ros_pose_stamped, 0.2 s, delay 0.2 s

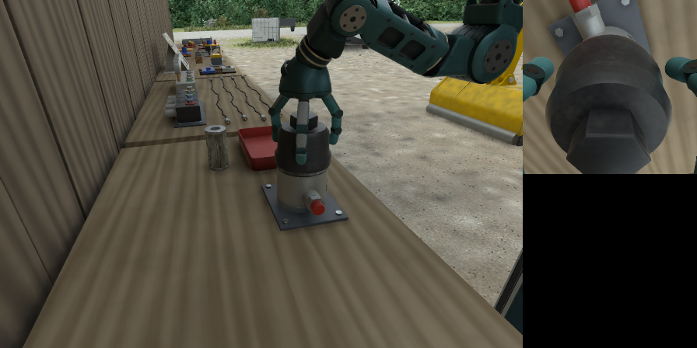R 329 266 141, -1 1 -100, -100 -3 1, 113, tips 0 -65 153, 56 32 153, -56 33 153. Base. Camera 13 728 364, 60 -65 -47, -74 -67 -3
pose: {position: {x: 0.3289, y: 0.2661, z: 0.1405}, orientation: {x: 0.717, y: -0.697, z: -0.004, w: 0.000}}
gripper: {position: 0.1132}
thumb: {thumb_x: 0.0000, thumb_y: -0.0650, thumb_z: 0.1526}
index: {index_x: 0.0559, index_y: 0.0323, index_z: 0.1530}
middle: {middle_x: -0.0564, middle_y: 0.0326, middle_z: 0.1528}
base: {forward: 0.0000, left: 0.0000, turn_left: 0.000}

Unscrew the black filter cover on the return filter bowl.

pose: {position: {x: 0.3294, y: 0.2675, z: 0.1407}, orientation: {x: 0.442, y: -0.897, z: -0.001, w: 0.000}}
gripper: {position: 0.1130}
thumb: {thumb_x: 0.0000, thumb_y: -0.0651, thumb_z: 0.1526}
index: {index_x: 0.0571, index_y: 0.0325, index_z: 0.1529}
base: {forward: 0.0001, left: 0.0000, turn_left: 0.000}
